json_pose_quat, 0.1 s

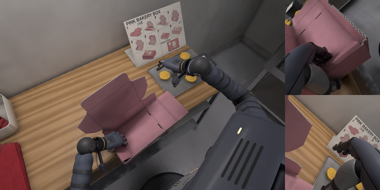R 520 -230 1054, 16 2 -99, 98 13 17, 96, tips 15 -12 123, 20 104 125, 4 106 126, -13 107 121, -28 104 102. L 416 117 825, 0 -5 -100, 1 100 -5, 33, tips 15 -25 123, 21 -76 125, 4 -69 125, -12 -75 121, -28 -78 109. Base. Camera 132 154 1728, 45 -29 -84, -54 -84 0
{"right": {"position": [0.520, -0.230, 1.054], "rotation": [0.055, 0.658, 0.748, 0.063], "gripper": 0.096, "thumb": [0.015, -0.012, 0.123], "index": [0.020, 0.104, 0.125], "middle": [0.004, 0.106, 0.126], "ring": [-0.013, 0.107, 0.121], "little": [-0.028, 0.104, 0.102]}, "left": {"position": [0.416, 0.117, 0.825], "rotation": [0.000, -0.007, -1.000, 0.025], "gripper": 0.033, "thumb": [0.015, -0.025, 0.123], "index": [0.021, -0.076, 0.125], "middle": [0.004, -0.069, 0.125], "ring": [-0.012, -0.075, 0.121], "little": [-0.028, -0.078, 0.109]}, "base": [0.000, 0.000, 0.000]}

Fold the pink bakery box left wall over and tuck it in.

{"right": {"position": [0.520, -0.230, 1.055], "thumb": [0.016, -0.011, 0.123], "index": [0.021, 0.106, 0.125], "middle": [0.004, 0.105, 0.126]}, "left": {"position": [0.415, 0.120, 0.825], "rotation": [0.000, -0.007, -0.997, 0.074], "gripper": 0.017, "thumb": [0.018, -0.050, 0.115], "index": [0.020, -0.059, 0.122], "middle": [0.004, -0.058, 0.122], "ring": [-0.012, -0.070, 0.120], "little": [-0.028, -0.075, 0.109]}}
